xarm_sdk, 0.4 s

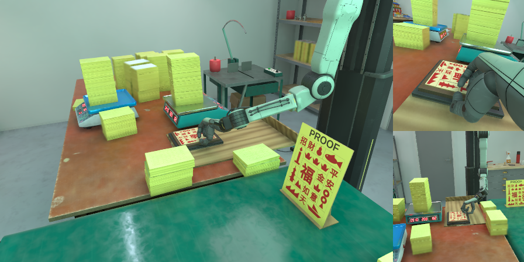R 488 -349 826, 38 -35 -86, -33 -92 22, 5, tips 22 39 129, 24 73 131, 8 53 86, -13 49 77. Base. Camera 1111 614 1439, -48 -76 -44, -83 55 -4
arm.set_servo_cartesian([487.6, -349.2, 825.6, 165.5, -27.9, -13.0])
arm.set_gripper_position(35)
arm.move_thumb(22.3, 39.2, 129.3)
arm.move_index(23.8, 73.3, 130.9)
arm.move_middle(8.2, 52.7, 86.2)
arm.move_ring(-13.4, 48.9, 76.7)
base.move(0.0, 0.0, 0.0)

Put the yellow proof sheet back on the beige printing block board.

arm.set_servo_cartesian([487.3, -348.5, 862.5, 165.4, -27.9, -13.0])
arm.set_gripper_position(33)
arm.move_thumb(22.3, 39.2, 128.3)
arm.move_index(23.7, 72.8, 131.0)
arm.move_middle(8.2, 52.7, 89.2)
arm.move_ring(-13.4, 48.5, 79.9)
